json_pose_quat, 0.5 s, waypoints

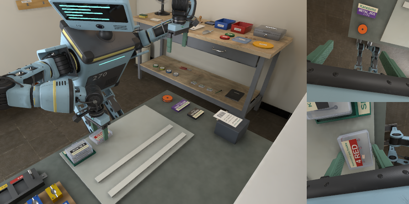R 410 -266 29, -1 1 -100, -100 -8 1, 65. L 430 228 317, 0 0 -100, 0 -100 0, 110. Base. Camera 1045 -602 687, -56 60 -57, 72 69 2
{"right": {"position": [0.410, -0.266, 0.029], "rotation": [0.002, -0.734, 0.679, 0.008], "gripper": 0.065}, "left": {"position": [0.430, 0.228, 0.317], "rotation": [0.000, 1.000, 0.000, 0.000], "gripper": 0.110}, "base": [0.000, 0.000, 0.000]}

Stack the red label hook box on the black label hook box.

{"right": {"position": [0.410, -0.267, 0.076], "gripper": 0.061}, "left": {"position": [0.429, 0.228, 0.317]}}
